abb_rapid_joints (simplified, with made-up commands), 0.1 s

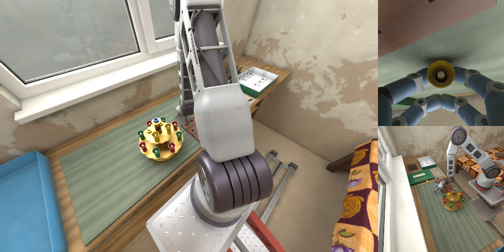R joints 28 45 136 0 -44 -90, 746 -253 44, 61 -33 -72, 47 88 0, 18, tips 18 -16 145, 18 17 145, -18 4 141, -18 -5 141. Torso joints 430. Base. Head -43 49. Camera 260 137 617, 48 -45 -76, -68 -73 0
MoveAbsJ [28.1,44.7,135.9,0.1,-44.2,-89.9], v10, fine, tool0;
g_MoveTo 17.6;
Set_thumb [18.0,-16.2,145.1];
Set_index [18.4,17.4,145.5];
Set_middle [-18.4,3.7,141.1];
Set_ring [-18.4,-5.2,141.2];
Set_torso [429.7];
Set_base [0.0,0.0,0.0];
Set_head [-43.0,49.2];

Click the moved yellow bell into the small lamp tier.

MoveAbsJ [26.9,39.0,136.6,2.0,-36.5,-88.3], v300, fine, tool0;
g_MoveTo 3.0;
Set_thumb [18.9,21.8,121.1];
Set_index [18.4,-34.6,104.5];
Set_middle [-18.4,-34.3,108.9];
Set_ring [-18.4,32.8,110.0];
Set_base [0.0,0.1,0.0];
